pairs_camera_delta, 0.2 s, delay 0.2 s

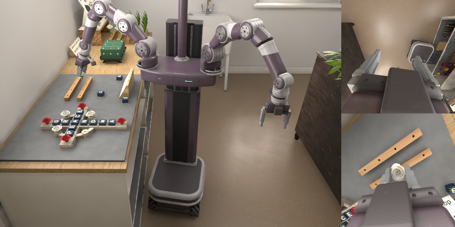R -586 -266 1866, -31 71 63, 39 -50 77, 38. L 480 50 1333, 0 84 55, -98 -10 15, 94. Base. Camera 932, 0 -84 -55

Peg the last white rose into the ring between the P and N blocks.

R: position x=+3 y=+64 z=-106 rotation rx=-0.3 ry=+0.1 rz=-0.2 grip=-1 | L: position x=+0 y=+0 z=+0 | base forward=+0 left=+0 turn_left=+0.0
